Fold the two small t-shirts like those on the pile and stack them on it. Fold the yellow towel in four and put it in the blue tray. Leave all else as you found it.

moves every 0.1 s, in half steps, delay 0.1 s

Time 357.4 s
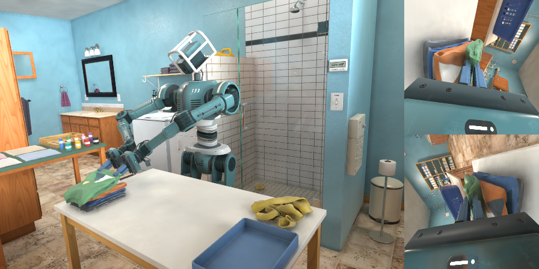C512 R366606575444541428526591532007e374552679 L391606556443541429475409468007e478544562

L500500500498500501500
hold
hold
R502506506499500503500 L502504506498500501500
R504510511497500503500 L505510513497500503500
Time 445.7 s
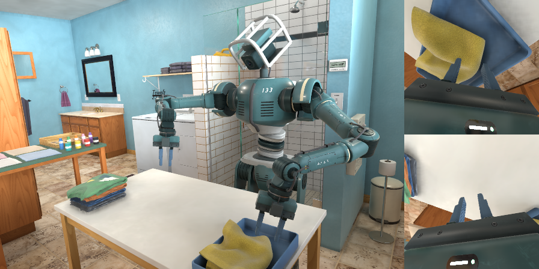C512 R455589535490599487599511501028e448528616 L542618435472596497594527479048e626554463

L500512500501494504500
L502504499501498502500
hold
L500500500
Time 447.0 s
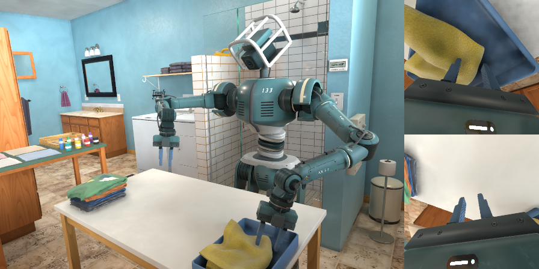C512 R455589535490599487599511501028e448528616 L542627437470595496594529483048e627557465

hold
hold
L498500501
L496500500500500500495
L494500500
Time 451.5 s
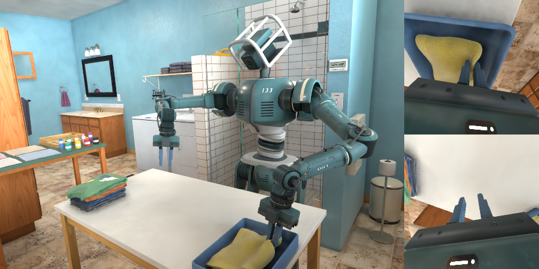C512 R455589535490599487599511501028e448528616 L546625437480598500568514428009e625554463

hold
hold
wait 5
L502500499500502500510
L503498497500502500512
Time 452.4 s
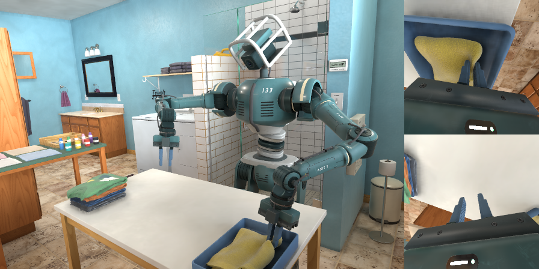C512 R455589535490599487599511501028e448528616 L546625437480598500567514427014e625554463

L503498497
L503498497500500500510
hold
L502498499
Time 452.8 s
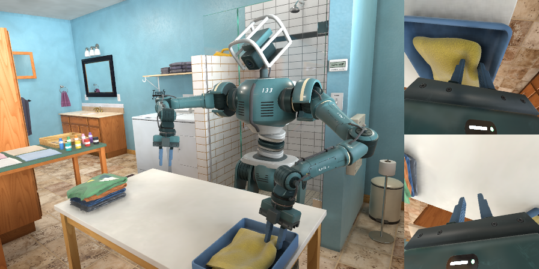C512 R455589535490599487599511501028e448528616 L547625436480598501566514426032e626554463

hold
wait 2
L500498500
L500490500499498496500e496488495
L502480499498496494503
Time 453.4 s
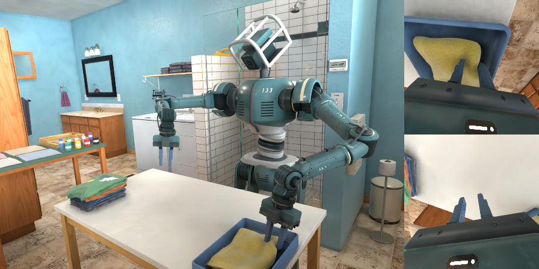C512 R455589535490599487599511501028e448528616 L547624436481598501566514426032e626554463

L503466501498496494500
L503456503497496493500
L501450502497496493500
L500452500500496494504
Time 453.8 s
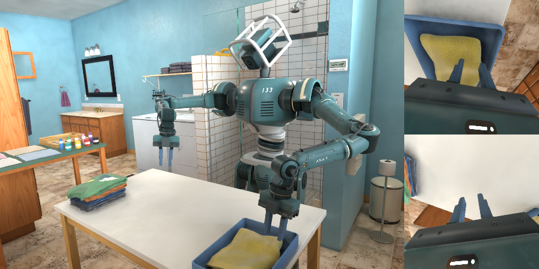C512 R455589535490599487599511501028e448528616 L547616437485599498569509428035e626550462

L492456501501492493500
L480460504501488493503
L464462506501484493500
L451462507502484495503
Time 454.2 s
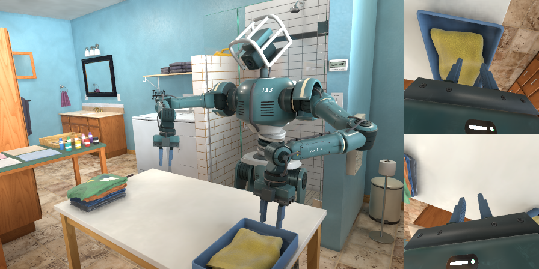C512 R455589535490599487599511501028e448528616 L545607437490600497574505433042e623547460

L441462509502484495500
L435464509501486493500
L435466509501486493500
L437470510502486495505e426480504
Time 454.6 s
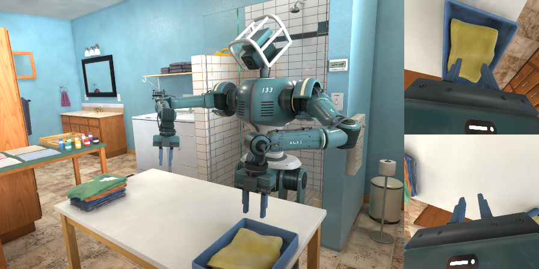C512 R455589535490599487599511501028e448528616 L531599439495600498582503442045e609545459

L445474509502484495500
L455478507502486495500
L474488504502492495500
hold
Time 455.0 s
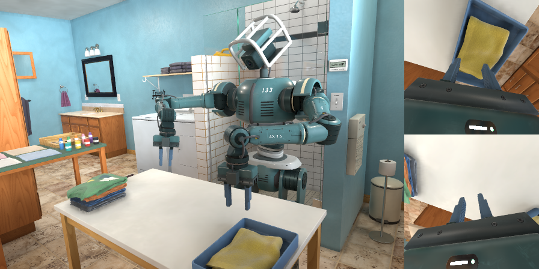C512 R455589535490599487599511501028e448528616 L521594441500600500587500451050e595542461

hold
L502500499
L502500499499496503500
L509504501499484503500
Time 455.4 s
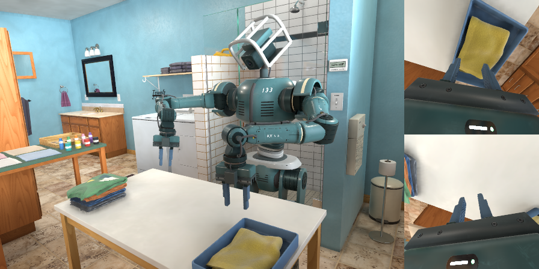C512 R455589535490599487599511501028e448528616 L521594441500600500588500452050e593541461

L518508501499470503500
L523510504501462502500
L526512505501462502500
L529512503499462503500
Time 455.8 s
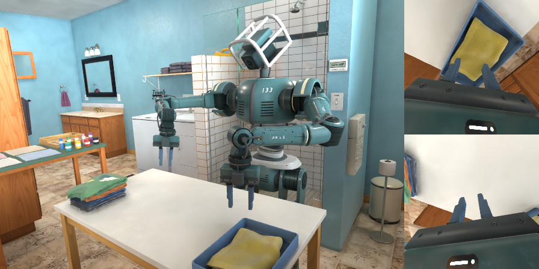C512 R455589535490599487599511501028e448528616 L524595441499600500596501472050e597543461

L529512503499462503500
L532514504499464503500
L533514506499464503500
L533514506501462502500e538504498
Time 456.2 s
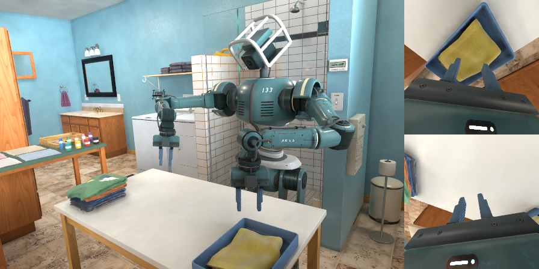C512 R455589535490599487599511501028e448528616 L531598442497600498600503500050e605546460

L532514504501462502500
L532516504499462503500
L530516505499462503500
L527516504499462503500
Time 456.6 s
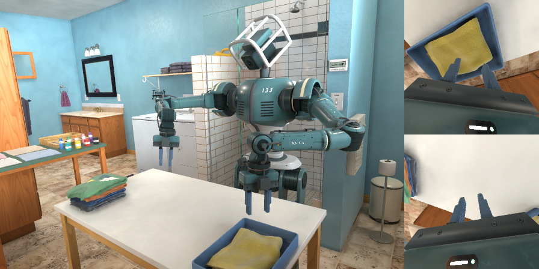C512 R455589535490599487599511501028e448528616 L538601443496600496596505528050e613547460

L526518505501464502500
L523518504501462502500
L520518503499464503500
L517520504499472503500
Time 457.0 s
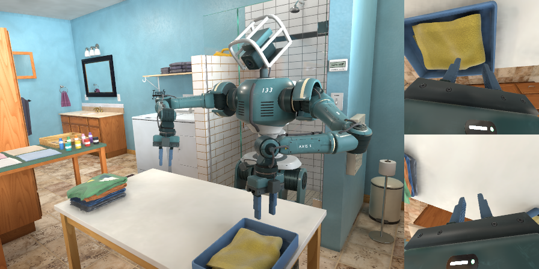C512 R455589535490599487599511501028e448528616 L543605444496600495584506554050e619550461

L516522502498478505500
L514526503498482505500
L512528504497484503500
L510528504497484503500
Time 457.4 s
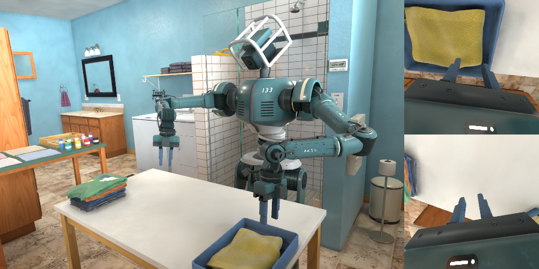C512 R455589535490599487599511501028e448528616 L546610444494600493574510567050e624552462

L510526503498482505500
L509524501498482505500
L507518501497484503500
L505510502
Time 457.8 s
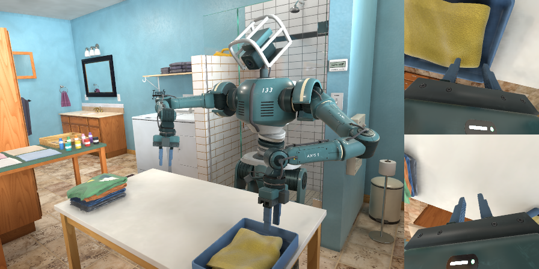C512 R455589535490599487599511501028e448528616 L548615445492599490564513576050e627555464

hold
L500502500501500502500
hold
hold
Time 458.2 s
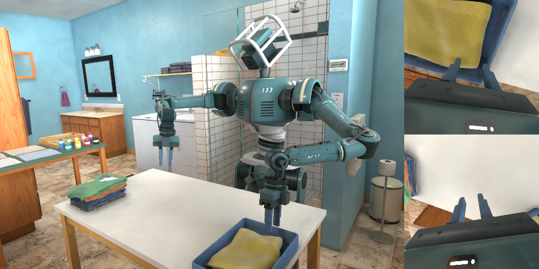C512 R455589535490599487599511501028e448528616 L549616445491599489562514577050e628555464

L500508500
L499516498
L499524498e496502500
L500524500
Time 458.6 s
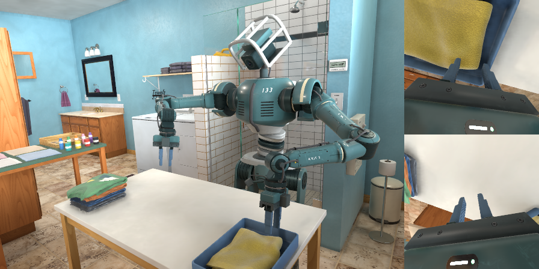C512 R455589535490599487599511501028e448528616 L549619445491599489562514577050e628556464

L500522500
L500520500
L497514497498500501500
L496510495494500502500
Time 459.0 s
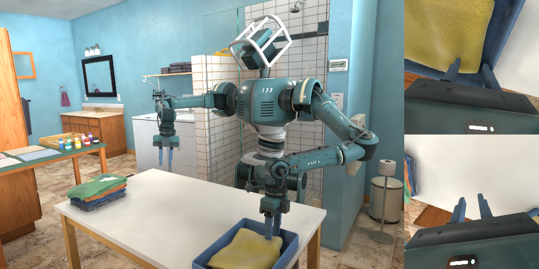C512 R455589535490599487599511501028e448528616 L549623445491599489562514577050e627557465

L494508491493500505500
L492506490493500505500
L492506490493500505500
L493506492493500505500
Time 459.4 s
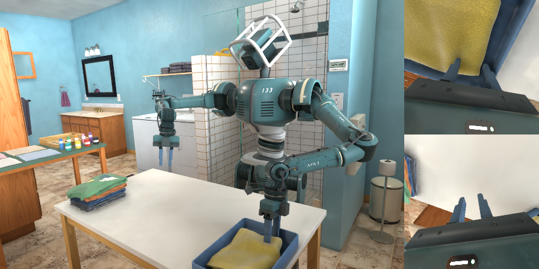C512 R455589535490599487599511501028e448528616 L547625443488598484562520576050e627558465

L495506493494500507500
L495506493492500507500
L496506495490500508500
L497506497492500507500
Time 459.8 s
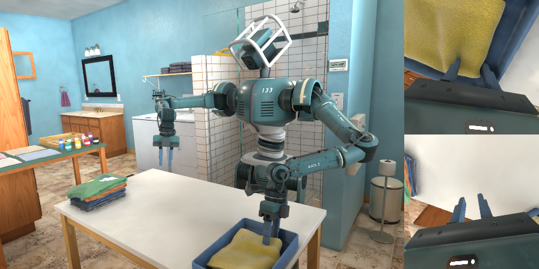C512 R455589535490599487599511501028e448528616 L546626442483596479560527575050e628559466

L499504496495500504500
hold
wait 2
L499500498
L496500495500500500494
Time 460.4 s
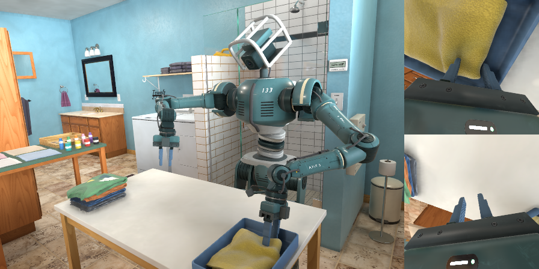C512 R455589535490599487599511501028e448528616 L546627441481595476560531574050e629560466

L495500493
L496500495500500500490
L496498495
L496498495500500500496
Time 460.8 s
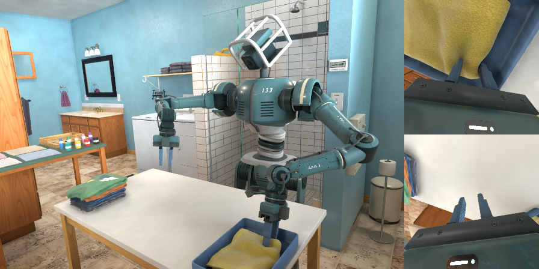C512 R455589535490599487599511501028e448528616 L545627440481595476560531574037e628560466

L495498493
L495500493500500500494
L496500495
L496500495500500500494
